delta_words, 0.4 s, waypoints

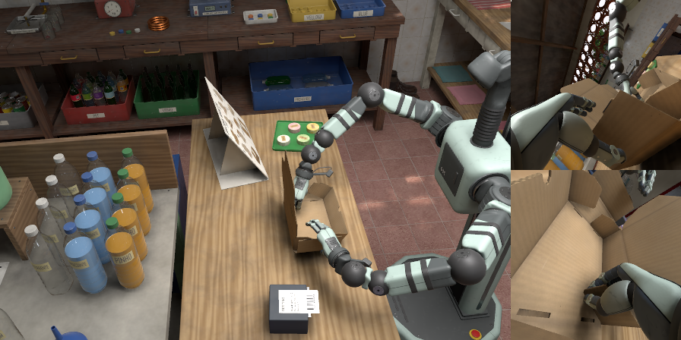R 94 1234 1209, -14 99 4, -39 -2 -92, 0, tips 13 33 103, 18 43 104, 3 42 104, -10 41 101. L 142 1130 968, -39 68 62, 22 73 -65, 81, tips 16 7 103, 17 -89 104, 4 -90 105, -11 -90 102. Base. Camera 2069, -3 65 76, 100 5 0

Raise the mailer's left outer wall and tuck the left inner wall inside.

R right 2 down 22 away 4 tipaway 1 tipright 1t502520491i499490495m501496498r500499500 L right 10 down 15 near 76 tipnear 5 ccw 2 tipright 3t497502500i500501500m500500500r500502500 B500500500
